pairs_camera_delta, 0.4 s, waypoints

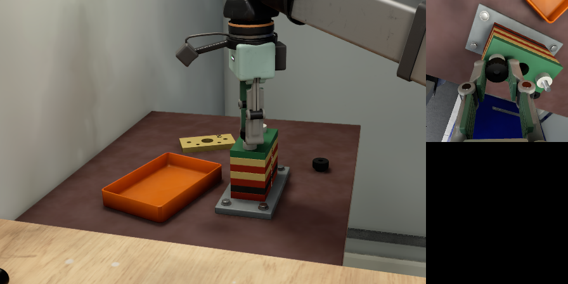R 57 -18 811, 3 93 37, -16 -36 92, 25. Base. Camera 399, -3 -93 -36

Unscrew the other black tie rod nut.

position x=-1 y=+1 z=-2 rotation rx=-2.3 ry=-57.5 rz=-22.3 grip=-6 | base forward=+0 left=+0 turn_left=+0.0
